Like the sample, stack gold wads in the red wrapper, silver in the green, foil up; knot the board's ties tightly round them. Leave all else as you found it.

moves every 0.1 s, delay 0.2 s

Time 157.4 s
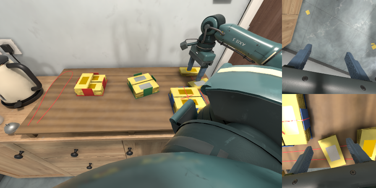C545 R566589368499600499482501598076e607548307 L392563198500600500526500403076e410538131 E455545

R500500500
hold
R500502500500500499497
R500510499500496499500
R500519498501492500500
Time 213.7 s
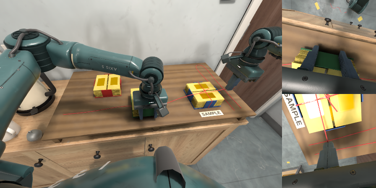C545 R599592346500600500488500599000e618536273 L509602317501600501401501488046e435536321 E510545

R516500486500504500500 L512500498501504500500 B501499519
R517500485500504500500 L513500498501504500500 B500499521
R517500483499504500500 L514499498501504500500 B500500522
R517499482499504500500 L514499497501505500500 B500500522
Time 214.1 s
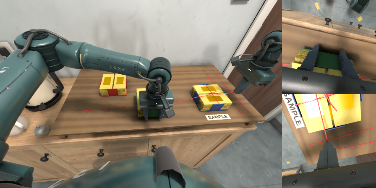C545 R606592340500600500494500600000e623536266 L514602316501600501400501494046e440536322 E510545

R517500482500505500500 L515500497500505500500 B500500523
R518500481500505500500 L515500497500504500500 B500500523
R517500481500504500500 L514499496501504499500 B501500523
R516500482500504500500 L514499496501505499500 B501500523
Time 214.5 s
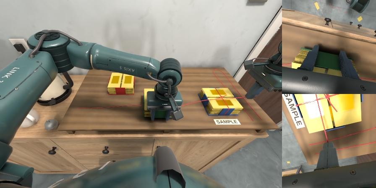C545 R614592332500600500501500600000e628537258 L521602315500600500400500501046e447536322 E510545

R516500482500505500500 L515499496500505500500 B500500523
R516500482500505500500 L514499496500504500500 B500499521
R514500482500504500500 L513499496501504500500 B500499520
R513500483499503500500 L512499497501504500500 B500500519
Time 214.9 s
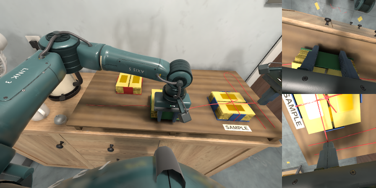C545 R620592325500600500507500600000e631537251 L526602313501600500400501507046e452537321 E510545

R511500485499503500500 L510499496501503500500 B500500518
R509500486500503500500 L509499496500503500500 B500500516
R509500487500503500500 L509500497500503500500 B500500514
R508500490500503500500 L507500497 B501500512
